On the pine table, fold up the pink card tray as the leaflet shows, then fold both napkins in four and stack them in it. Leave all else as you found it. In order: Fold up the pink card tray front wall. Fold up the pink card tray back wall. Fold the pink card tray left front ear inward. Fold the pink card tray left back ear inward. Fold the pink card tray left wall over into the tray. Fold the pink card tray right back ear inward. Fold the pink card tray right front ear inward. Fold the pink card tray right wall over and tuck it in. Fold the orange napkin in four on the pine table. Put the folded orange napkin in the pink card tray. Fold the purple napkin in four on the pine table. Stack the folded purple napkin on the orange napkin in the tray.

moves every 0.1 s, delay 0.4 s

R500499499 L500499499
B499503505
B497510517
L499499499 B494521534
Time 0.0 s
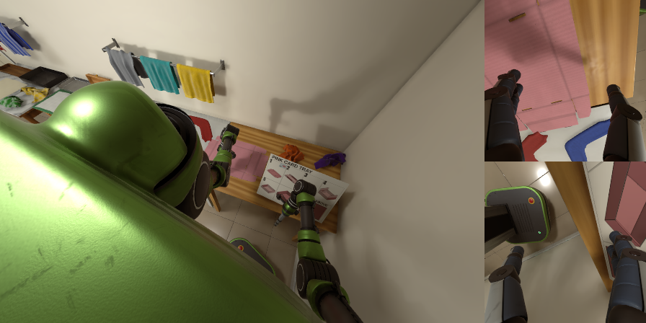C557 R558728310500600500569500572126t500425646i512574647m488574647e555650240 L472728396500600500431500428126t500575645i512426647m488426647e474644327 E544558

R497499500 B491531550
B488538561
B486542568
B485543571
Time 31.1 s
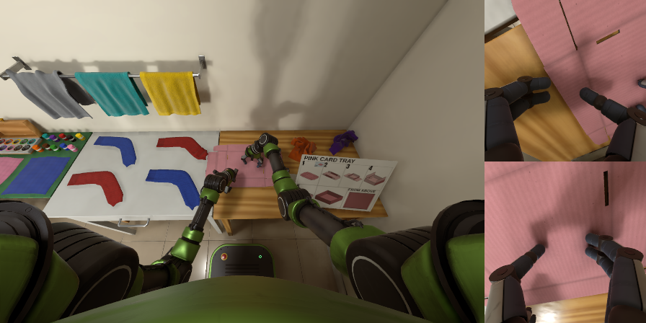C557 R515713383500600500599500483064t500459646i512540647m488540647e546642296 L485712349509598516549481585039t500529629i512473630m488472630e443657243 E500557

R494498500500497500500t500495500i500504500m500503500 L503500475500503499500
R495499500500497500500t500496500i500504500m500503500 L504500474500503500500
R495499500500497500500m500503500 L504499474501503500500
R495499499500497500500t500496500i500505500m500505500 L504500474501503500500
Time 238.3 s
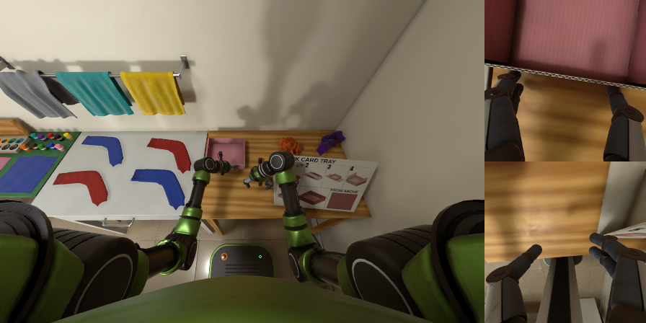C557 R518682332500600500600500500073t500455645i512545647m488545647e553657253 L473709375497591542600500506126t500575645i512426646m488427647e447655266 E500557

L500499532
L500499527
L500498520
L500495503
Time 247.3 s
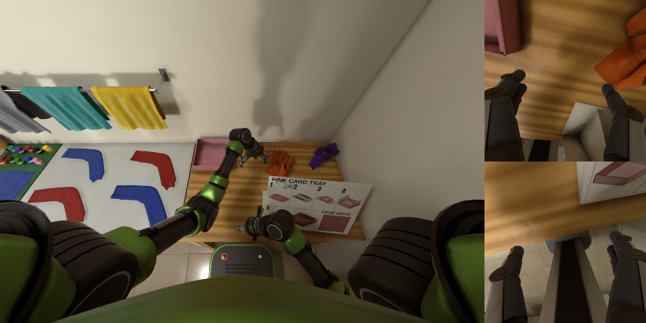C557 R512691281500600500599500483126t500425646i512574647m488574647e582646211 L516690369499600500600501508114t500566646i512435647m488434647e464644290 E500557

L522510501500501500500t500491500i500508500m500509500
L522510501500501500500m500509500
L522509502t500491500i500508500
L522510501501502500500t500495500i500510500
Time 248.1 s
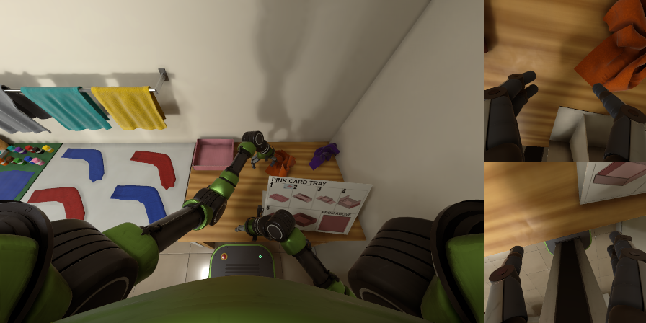C557 R512691281500600500599500483126t500425646i512574647m488574647e582646211 L531697371499600499600501505081t500549645i512451647m488452647e472639295 E500557

L514516501t500495500i500505500m500505500
L511518501t500495500i500505500m500505500
L510519501t500495500i500505500
L509519501t500495500i500505500m500505500
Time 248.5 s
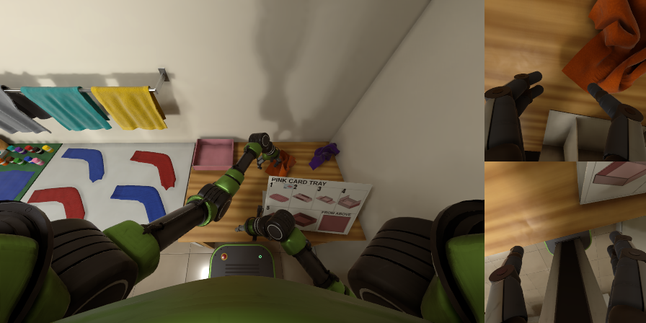C557 R512691281500600500599500483126t500425646i512574647m488574647e582646211 L538700371499600500600501504064t500541645i512459647m488462647e476635298 E500557

L509519500t500495500i500505500
L506515500t500498500i500502500
L503511500t500491499i500507499m500507499
L501508499t500498500i500502500m500502500
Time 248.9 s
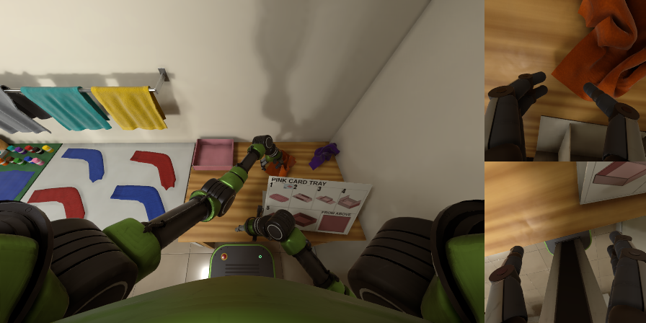C557 R512691281500600500599500483126t500425646i512574647m488574647e582646211 L542706372500600500600500504053t500536645i512464647m488466647e479631301 E500557

L500506499t500492499i500506499m500506499
L499505499t500503500i500499500m500498500
L499505499i500499500
hold
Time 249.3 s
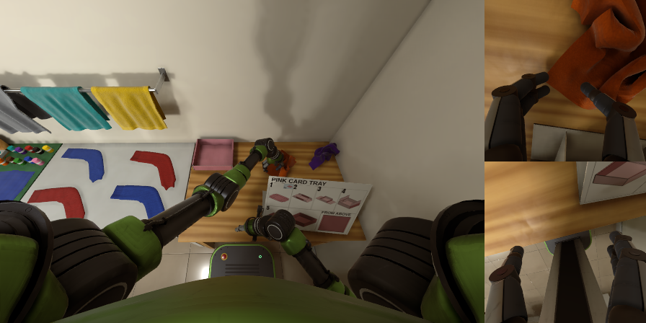C557 R512691281500600500599500483126t500425646i512574647m488574647e582646211 L544711372500600500600500504042t500530645i512469646m488471647e481628303 E500557

hold
hold
Lm500499500
hold
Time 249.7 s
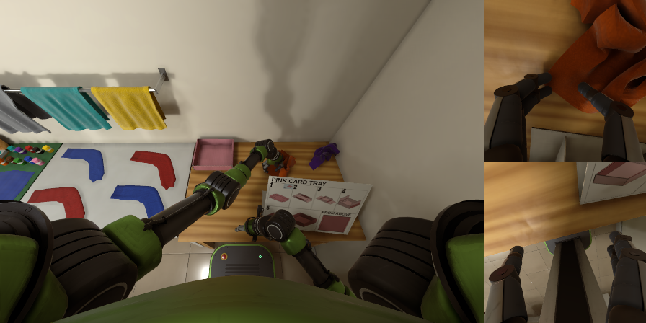C557 R512691281500600500599500483126t500425646i512574647m488574647e582646211 L544713372500600500600500504042t500530645i512470646m488471646e482627304 E500557

Lm500498500
L499500499
L499502499
Lt500498500i500502500m500502500
L499502499t500491498i500507499m500507499
Lt500485496i500512498m500512498
L499502499t500484495i500513497m500513497
Lt500506502i500496501m500497501
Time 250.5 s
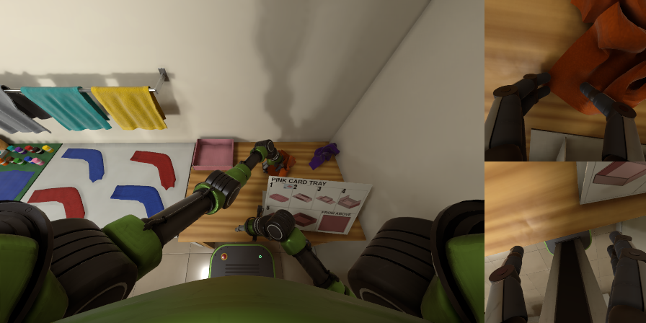C557 R512691281500600500599500483126t500425646i512574647m488574647e582646211 L544714372500600500600500504044t500531645i512470646m488470646e482626305 E500557

Li500491503m500491503
Lt500512504i500488504m500488504
Lt500507502i500490503m500490503
Li500492502m500492502
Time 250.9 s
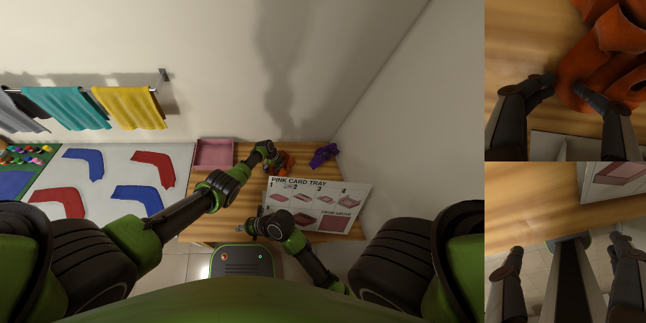C557 R512691281500600500599500483126t500425646i512574647m488574647e582646211 L544714372500600500600500504019t500517641i512481644m488481644e483626305 E500557

Lt500501500i500493501m500493501
L499500499m500494501
hold
hold
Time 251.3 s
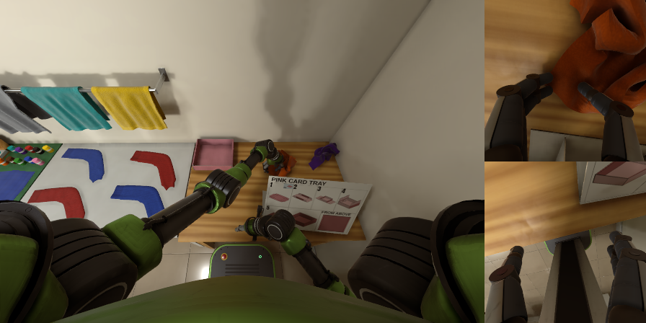C557 R512691281500600500599500483126t500425646i512574647m488574647e582646211 L544714373500600500600500504039t500529645i512473647m488473647e483626305 E500557

L499500499i500499500m500498500
hold
L498501499i500501500m500499500
L498502499i500501500m500501500
L498503499t500499500
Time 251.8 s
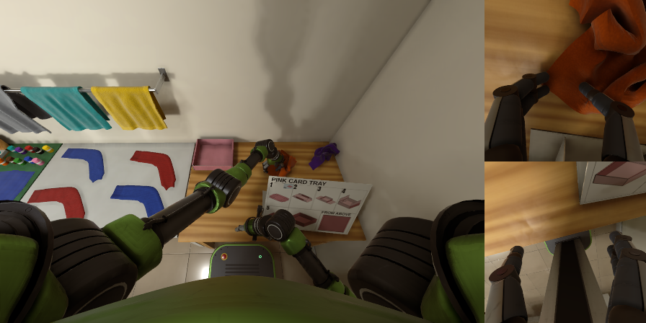C557 R512691281500600500599500483126t500425646i512574647m488574647e582646211 L544714373500600500600500504045t500530645i512468647m488468647e483625305 E500557

Lt500494499i500505499m500505499
Lt500498500i500503500m500503500
Lt500496499i500504499m500504499
Lt500489497i500510498m500510498
Lt500483495i500514497m500514497
Lt500482493i500515496m500515496
Lt500489496i500511498m500511498
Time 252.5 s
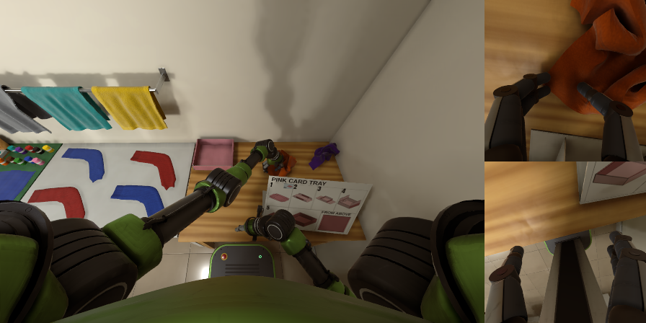C557 R512691281500600500599500483126t500425646i512574647m488574647e582646211 L544714373499600500600501504039t500527645i512470646m488471646e483625306 E500557

Lt500497500i500504500m500504500
Lt500503504i500499502m500499502
Lt500505504
Lt500508503i500496502m500495502
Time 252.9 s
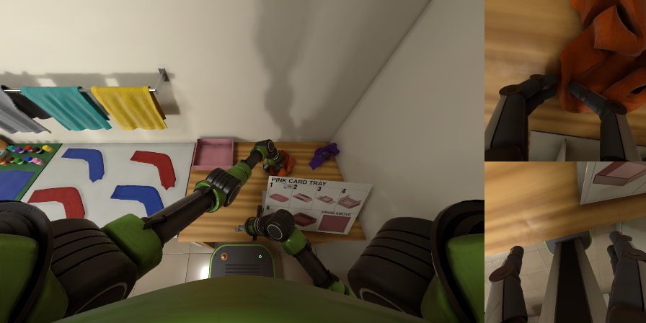C557 R512691281500600500599500483126t500425646i512574647m488574647e582646211 L544715373500600500600500504009t500510640i512484643m488484643e483625305 E500557

Lt500511503i500493502m500493502
Lt500511503i500492503m500492503
Lt500510502i500492502m500492502
Lt500508502i500494502m500493502
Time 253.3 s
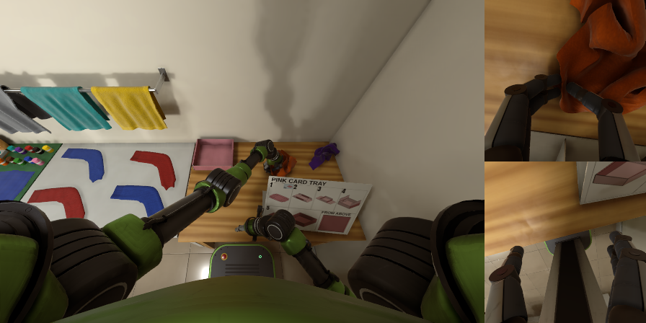C557 R512691281500600500599500483126t500425646i512574647m488574647e582646211 L544714373500600500600500504008t500511642i512486644m488486644e483625306 E500557

Lt500503501i500497501m500497501
Lt500496500i500502500m500502500
Lt500490497i500507498m500507498
Lt500485495i500511497m500511497
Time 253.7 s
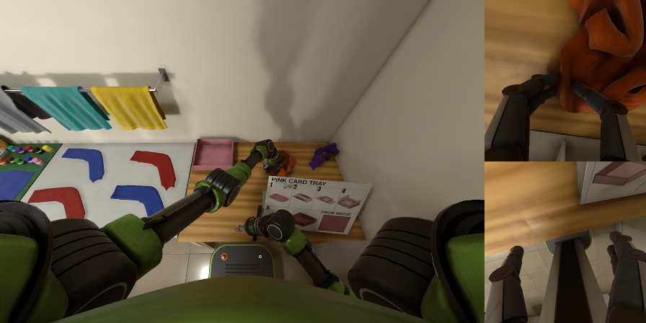C557 R512691281500600500599500483126t500425646i512574647m488574647e582646211 L544714373500600500600500504025t500522645i512480646m488480646e483625306 E500557

Lt500487495i500511497m500511497
Lt500491497i500508498m500508498
Lt500497500i500503500m500503500
Lm500501501
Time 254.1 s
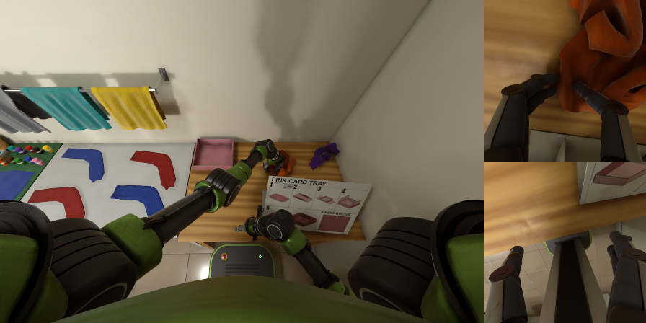C557 R512691281500600500599500483126t500425646i512574647m488574647e582646211 L544714373500600500600500504022t500520645i512480646m488480646e483625306 E500557

Lt500501502i500500501m500500501
Lt500499500i500502500m500502500
Lt500499500i500502500m500502500
Lt500493498i500506499m500506499
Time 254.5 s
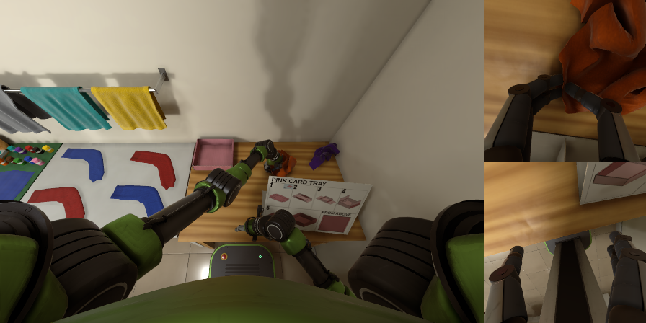C557 R512691281500600500599500483126t500425646i512574647m488574647e582646211 L544715373500600500600500504001t500508641i512490643m488490643e483625305 E500557

Lt500488495i500510497m500510497
Lt500487494i500510496m500511496
Lt500486493i500511495
Lm500512495
hold
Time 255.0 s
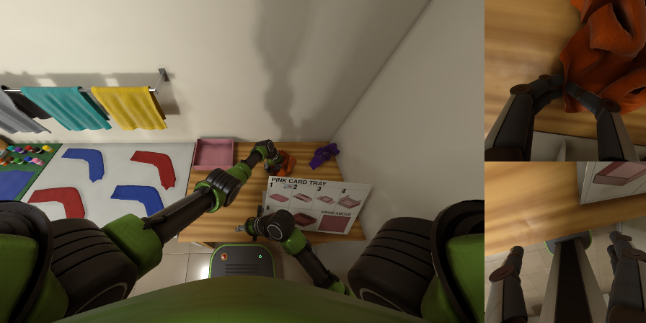C557 R512691281500600500599500483126t500425646i512574647m488574647e582646211 L544714373500600500600500504000t500508642i512491644m488491644e483625306 E500557

hold
L495494498
L490488496
L484482495
L480481493501500500500
L476483492501499500500
L472486492501497500500
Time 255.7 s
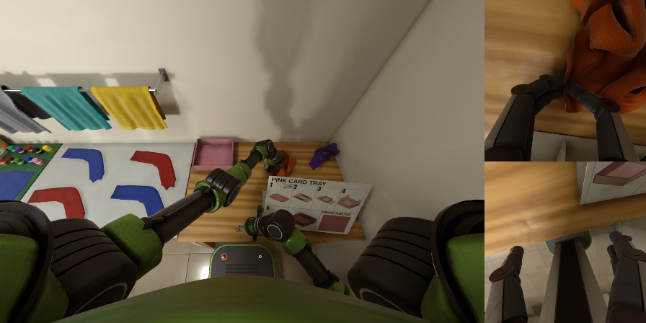C557 R512691281500600500599500483126t500425646i512574647m488574647e582646211 L544714372500600500600500504000t500508642i512492644m488491644e481627304 E500557

L468488492500496500500
L464489492500495500500
L461490492500495500500
L458492490500495500500
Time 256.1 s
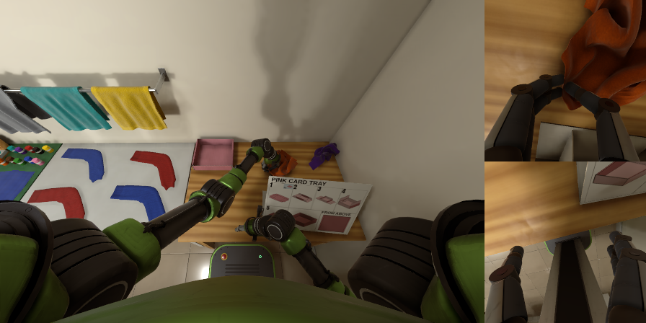C557 R512691281500600500599500483126t500425646i512574647m488574647e582646211 L539709371500600500600500504000t500508642i512492644m488491645e476634298 E500557

L457493489500494500500
L456494487499494500500
L456495485499493500500
L455496483500493500500
